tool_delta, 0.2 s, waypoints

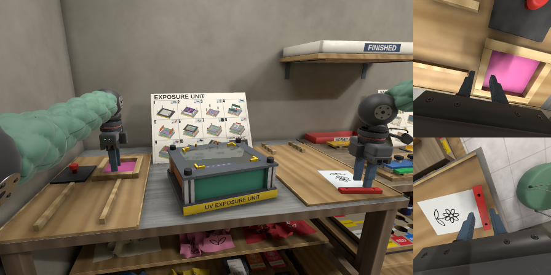R 459 305 601, 0 100 0, 0 0 -100, 34. L -301 296 691, 0 100 1, -16 -1 99, 34. Base. Camera 353, 0 28 96, 100 0 0

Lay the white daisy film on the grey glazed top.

R500500503 L500500500 B500500500
